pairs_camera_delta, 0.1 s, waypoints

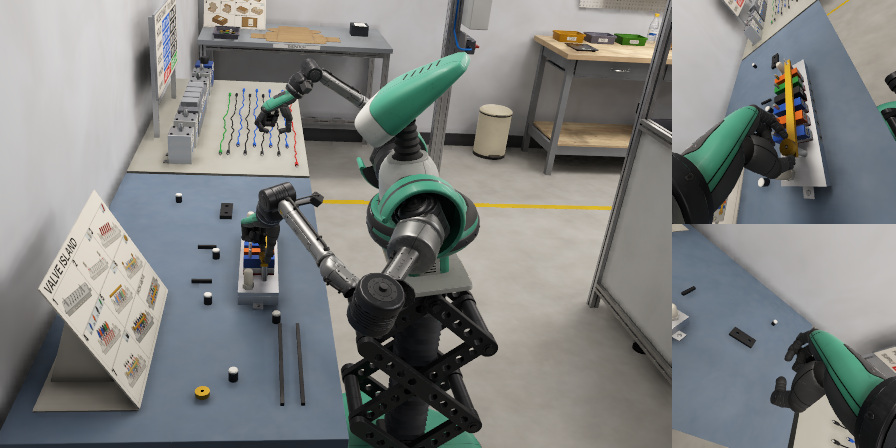R -188 -270 2068, -7 90 42, -99 -2 -11, 16, tips 17 25 106, 17 68 108, 7 44 74, -10 40 66, -21 39 59. L -168 70 1635, -7 89 44, 41 43 -80, 16, tips 13 -26 125, 17 -70 125, 7 -45 70, -10 -42 62, -21 -41 56. Base. Camera 897, 7 -90 -44

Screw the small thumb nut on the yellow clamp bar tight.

R: position x=+0 y=+1 z=+0 grip=+1 thumb thumb_x=+0 thumb_y=+0 thumb_z=+0 middle middle_x=+0 middle_y=+0 middle_z=+0 ring ring_x=+0 ring_y=+0 ring_z=-1 little little_x=+0 little_y=+0 little_z=+0 | L: position x=+0 y=+0 z=+0 grip=-16 thumb thumb_x=+4 thumb_y=-17 thumb_z=-4 index index_x=+0 index_y=+17 index_z=-3 middle middle_x=+0 middle_y=+0 middle_z=+0 little little_x=+1 little_y=+0 little_z=-1 | base forward=+0 left=+0 turn_left=+0.0
